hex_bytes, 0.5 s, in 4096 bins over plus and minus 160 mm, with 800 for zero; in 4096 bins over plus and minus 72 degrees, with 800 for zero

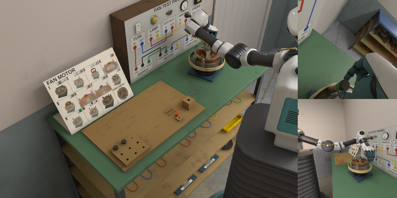R 301 942 1539, 0 100 0, 73 0 68, 10, tips 13 29 124, 16 65 125, 6 43 66, -10 40 59, -22 40 53. Base. Camera 1098, -3 67 74, 100 4 0

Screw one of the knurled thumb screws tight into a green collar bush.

8017F77FE80D805639DB68097CC8038037ED80080080082C8028008277FB800818800800800
